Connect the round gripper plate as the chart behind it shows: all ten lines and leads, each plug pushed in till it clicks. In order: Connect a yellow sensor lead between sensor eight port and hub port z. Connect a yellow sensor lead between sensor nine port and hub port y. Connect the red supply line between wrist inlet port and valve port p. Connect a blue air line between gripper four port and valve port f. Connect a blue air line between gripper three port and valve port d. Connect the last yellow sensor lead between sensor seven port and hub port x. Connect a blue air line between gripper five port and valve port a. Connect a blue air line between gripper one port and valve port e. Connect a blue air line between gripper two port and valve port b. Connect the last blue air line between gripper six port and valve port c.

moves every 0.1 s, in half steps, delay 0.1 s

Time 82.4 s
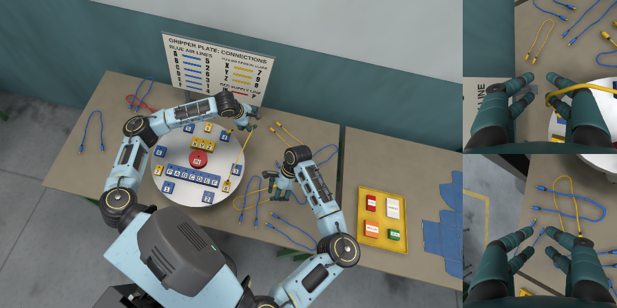C565 R562743317485593467494533594017t519483631i519516631m481516631r481483631e590690261 L539726389552582523476540412017t519517632i519484631m481484631r481517631e438700356

hold
hold
hold
hold
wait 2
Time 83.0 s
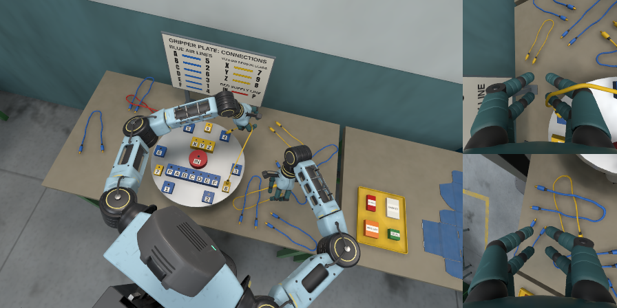C565 R562743317485593467494533594017t519483631i519516631m481516631r481483631e590690261 L539726389552582523476540412016t518516631i519484631m481484631r481517631e438700356

Lt501500499
hold
hold
hold
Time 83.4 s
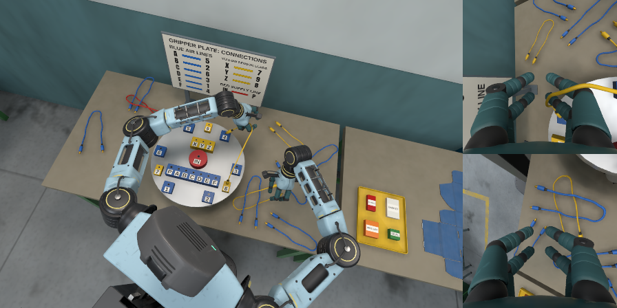C565 R562743317485593467494533594017t519483631i519516631m481516631r481483631e590690261 L539726389552582523476540411017t519517630i519484631m481484631r481517631e438700356

Lt500499500
Lt500499501
R499498494 L501498496 B501499501
R497498491500502500500 L501498491500502500500 B503498504
